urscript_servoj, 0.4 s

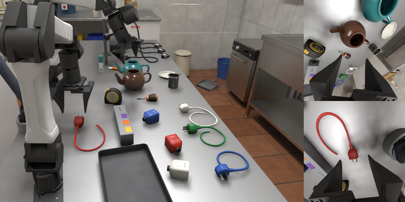R joints 73 7 107 65 92 -1, 144 -51 79, 4 2 -100, -96 29 -4, 75. L joints 23 2 96 58 94 -52, 406 203 165, 41 -10 -91, 88 28 37, 66. Camera 155 -812 507, 30 83 -47, 95 -32 3
servoj([1.2684, 0.1161, 1.8650, 1.1304, 1.6056, -0.0097]) # right
rq_move(1) # right
servoj([0.4074, 0.0334, 1.6715, 1.0054, 1.6472, -0.9159]) # left
rq_move(30) # left

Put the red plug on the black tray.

servoj([1.2684, 0.1359, 1.8591, 1.1210, 1.6056, -0.0043]) # right
